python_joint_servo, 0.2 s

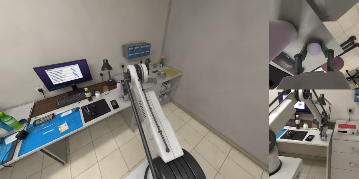R joints 15 67 136 0 90 -162, 801 -211 15, 0 0 -100, -55 -84 0, 49. Torso joints 360. Camera 52 152 800, 66 -44 -61, -55 -84 0
arm.servo_j([0.267, 1.169, 2.371, 0.000, 1.572, -2.832])
arm.gripper.move(0.049)
torso.move(0.360)

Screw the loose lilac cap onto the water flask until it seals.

arm.servo_j([0.267, 1.152, 2.361, 0.000, 1.571, -2.832])
arm.gripper.move(0.040)
